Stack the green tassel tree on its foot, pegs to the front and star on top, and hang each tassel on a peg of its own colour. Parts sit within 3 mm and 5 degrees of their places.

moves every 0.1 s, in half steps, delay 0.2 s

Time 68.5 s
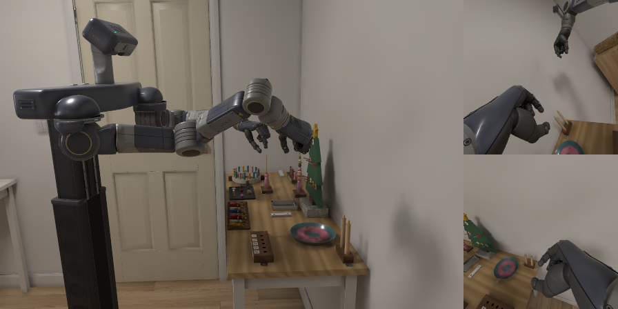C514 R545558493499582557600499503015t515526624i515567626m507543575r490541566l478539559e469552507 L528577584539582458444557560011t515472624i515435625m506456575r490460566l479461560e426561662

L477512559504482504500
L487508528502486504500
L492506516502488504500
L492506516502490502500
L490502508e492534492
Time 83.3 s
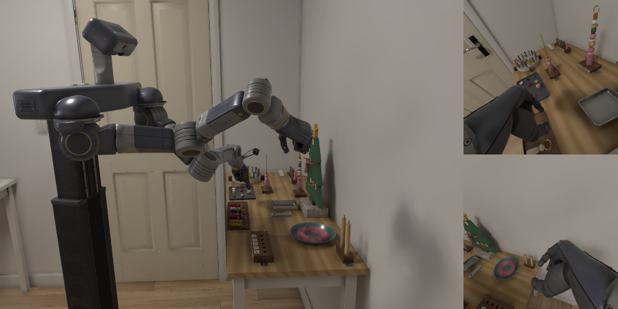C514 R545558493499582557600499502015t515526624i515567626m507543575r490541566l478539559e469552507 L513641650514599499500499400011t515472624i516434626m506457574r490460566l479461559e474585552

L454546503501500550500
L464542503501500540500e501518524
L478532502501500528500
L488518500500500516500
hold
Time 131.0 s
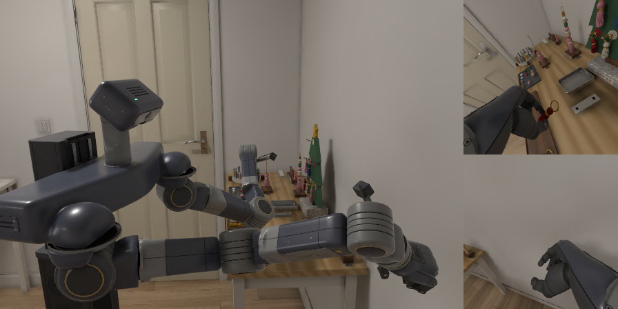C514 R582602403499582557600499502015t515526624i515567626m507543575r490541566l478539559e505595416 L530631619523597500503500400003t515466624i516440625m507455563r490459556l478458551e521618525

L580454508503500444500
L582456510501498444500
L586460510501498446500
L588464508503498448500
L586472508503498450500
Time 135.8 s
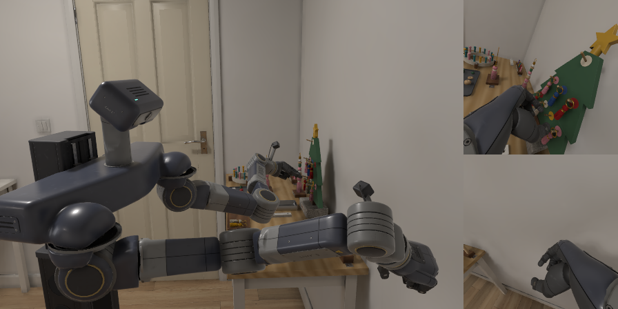C514 R582602403499582557600499502015t515526624i515567626m507543575r490541566l478539559e505595416 L565618623583555498498500400012t515473624i515434626m506457574r490460566l478461559e524613523

L413524478501500554500
L417526476501500554500
L421528476501500554500
L423528476501498554500
L425530476501498554500
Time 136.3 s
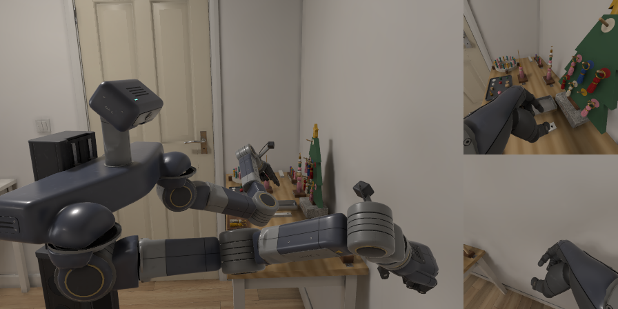C514 R582602403499582557600499502015t515526624i515567626m507543575r490541566l478539559e505595416 L543626617552586499498500400011t515472624i515434626m506457574r490460566l478461559e522618523

L427532478501500554500
L429536478499500554500
L427542476499498554500
L427546476499498554500
L433552477499500552500
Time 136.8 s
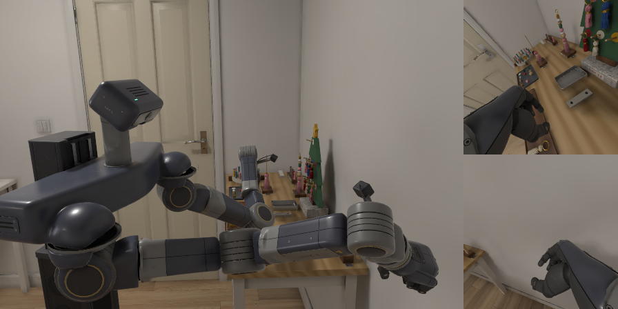C514 R582602403499582557600499502015t515526624i515567626m507543575r490541566l478539559e505595416 L522636611503600500500500400011t515472624i515434626m506457574r490460566l478461559e517629520

L440556481501500548500
L452552485501498538500e471542475
L468540491499498528500
L482524494500500516500
hold
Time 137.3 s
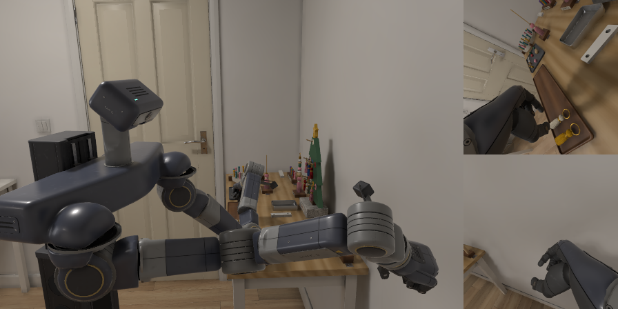C514 R582601403499582557600499502015t515526624i515567626m507543575r490541566l478539559e505595416 L504650606460592500501500400011t515472624i515434626m506457574r490460566l478461559e509641514

hold
hold
hold
L496510500
L494524500498500500500
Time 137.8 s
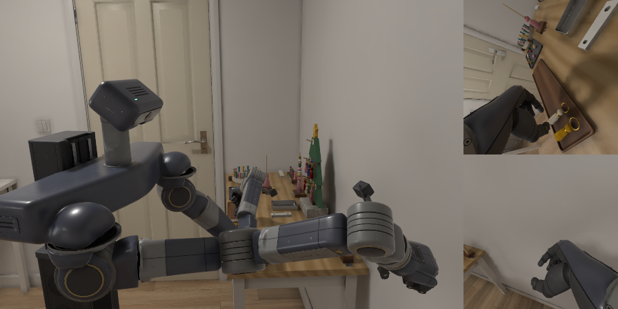C514 R582602403499582557600499502015t515526624i515567626m507543575r490541566l478539559e505595416 L503652606456590500501501400011t515472624i515434626m506457574r490460566l478461559e508643514

L492532500
L490536500t500496500i500506500
L492530500t500495500
L494520498i501507500
L496510498t500496500i501507500
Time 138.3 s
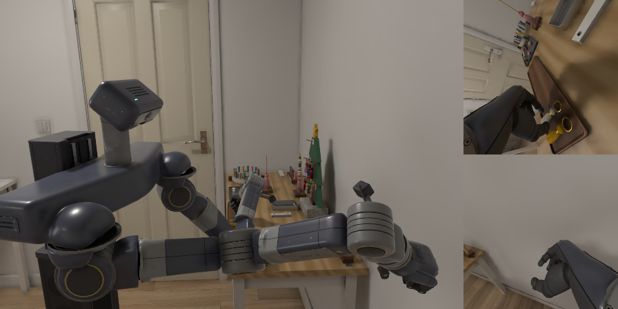C514 R582602403499582557600499502015t515526624i515567626m507543575r490541566l478539559e505595416 L501661606456590499501500400006t515469624i515438626m506457574r490460566l478461559e505646512

Lt500499500i500504499
Lt501494498i501508497m500500498r500500499l501500499
Lt502490497i502511496m500500497r500500497l501500497
Li502510496
Lm500500497r500500497
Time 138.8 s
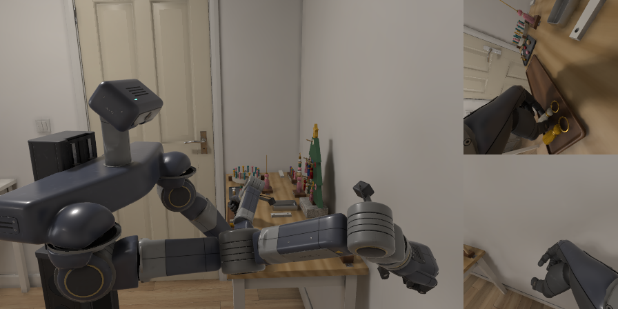C514 R582602403499582557600499502015t515526624i515567626m507543575r490541566l478539559e505595416 L501662606456590500501500400004t515468624i516442626m506456573r490460565l479461558e504646512

L498500498m500500497r500500497l501500498
L500492498i501509497m500500497l501499498
L502480496502500498500m500500497r500500497l500499498
L512458494506500490500t501489497m500500497l500500498
L526442491508500480500m500500497r500499497l500500498
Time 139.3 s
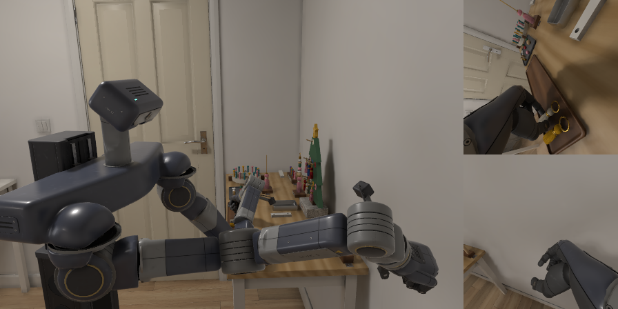C514 R582602403499582557600499502015t515526624i515567626m507543575r490541566l478539559e505595416 L501660606456590500501500400004t515468624i516442625m506456569r490460560l479460555e505646512

L542432491511500470500
L554430495513502464500m500500497r500499498l500499498
L564432501513504460500
L568434506511504458500m500499498r499499499
L568436510509504456500
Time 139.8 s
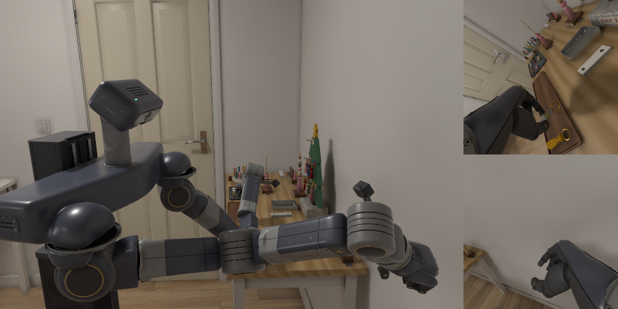C514 R582602403499582557600499502015t515526624i515567626m507543575r490541566l478539559e505595416 L516643605484598510501511401004t515468624i516442625m506456564r490459557l479459552e512639512

L566436517509504456500
L565434523507506456500m500500499r500499499l500499499
L563434527503506454500
L561436531501506454500e526448517
L561436533501506456500
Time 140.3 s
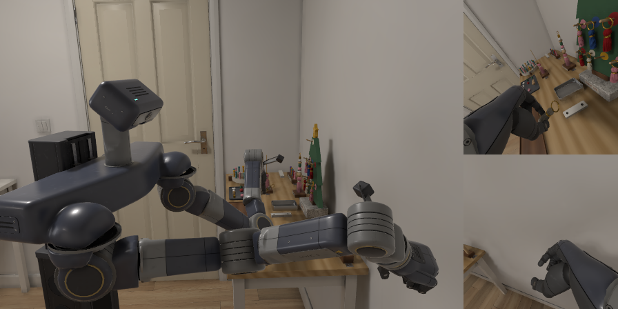C514 R582602403499582557600499502015t515526624i515567626m507543575r490541566l478539559e505595416 L538623612531594516503516401004t515468624i516442625m506455563r490458556l478458551e520628515

L559436535499506456500
L557438537497506456500
L557438539497506456500
L557438541495504458500
L559438543491502458500
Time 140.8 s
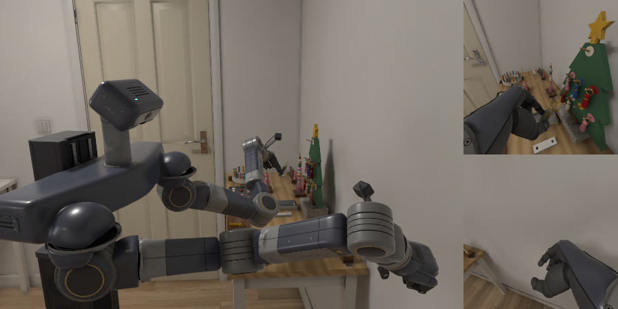C514 R582602403499582557600499502015t515526624i515567626m507543575r490541566l478539559e505595416 L555607621564576512503513401004t515468624i516442625m506455563r490457556l478458551e524613523

L559440543491502460500
L555446541491502462500
L551454539489500466500
L539466529491500474500
L524480515496500484500
